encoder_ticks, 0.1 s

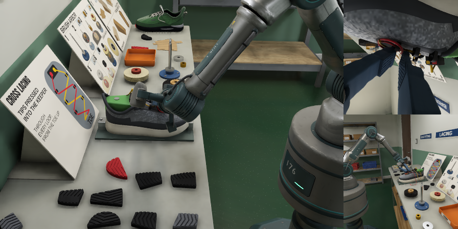R joints 0 36 105 -72 68 158, 574 -224 964, 1 -88 -47, 94 -16 31, 11. Torso joints 118. Base. Camera 849 650 1502, -29 -79 -54, -94 34 2
2054,2460,3239,1227,2822,3847,11,118,0,0,2048

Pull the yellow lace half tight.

2054,2463,3236,1227,2822,3847,11,118,0,0,2048
